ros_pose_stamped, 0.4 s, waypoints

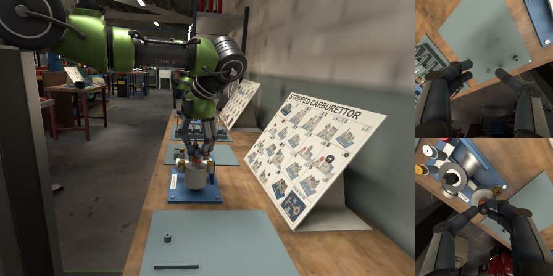R 411 -56 123, 1 0 -100, 78 -63 1, 14, tips 0 -18 145, 12 13 146, -12 13 146. L 397 239 145, 15 18 -97, -62 -75 -23, 40, tips 0 29 146, 12 -28 146, -12 -28 146. Base. Camera 388 -641 331, 8 96 -28, 100 -7 6
right_pose: {position: {x: 0.4114, y: -0.0562, z: 0.1231}, orientation: {x: 0.902, y: 0.432, z: 0.005, w: 0.002}}
right_gripper: {position: 0.0139}
right_thumb: {thumb_x: 0.0000, thumb_y: -0.0181, thumb_z: 0.1453}
right_index: {index_x: 0.0115, index_y: 0.0130, index_z: 0.1461}
right_middle: {middle_x: -0.0115, middle_y: 0.0128, middle_z: 0.1462}
left_pose: {position: {x: 0.3971, y: 0.2386, z: 0.1449}, orientation: {x: -0.935, y: 0.334, z: -0.039, w: 0.112}}
left_gripper: {position: 0.0399}
left_thumb: {thumb_x: 0.0000, thumb_y: 0.0292, thumb_z: 0.1457}
left_index: {index_x: 0.0115, index_y: -0.0277, index_z: 0.1465}
left_middle: {middle_x: -0.0115, middle_y: -0.0280, middle_z: 0.1465}
base: {forward: 0.0000, left: 0.0000, turn_left: 0.000}

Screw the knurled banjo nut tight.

right_pose: {position: {x: 0.4111, y: -0.0561, z: 0.1216}, orientation: {x: 0.953, y: 0.302, z: 0.002, w: 0.002}}
right_gripper: {position: 0.0000}
right_thumb: {thumb_x: 0.0000, thumb_y: -0.0144, thumb_z: 0.1428}
right_index: {index_x: 0.0115, index_y: 0.0068, index_z: 0.1435}
right_middle: {middle_x: -0.0115, middle_y: 0.0070, middle_z: 0.1443}
left_pose: {position: {x: 0.3968, y: 0.2384, z: 0.1450}, orientation: {x: -0.935, y: 0.334, z: -0.040, w: 0.112}}
left_gripper: {position: 0.0402}
left_thumb: {thumb_x: 0.0000, thumb_y: 0.0295, thumb_z: 0.1458}
left_index: {index_x: 0.0115, index_y: -0.0273, index_z: 0.1463}
left_middle: {middle_x: -0.0115, middle_y: -0.0282, middle_z: 0.1465}
base: {forward: 0.0000, left: -0.0001, turn_left: 0.000}
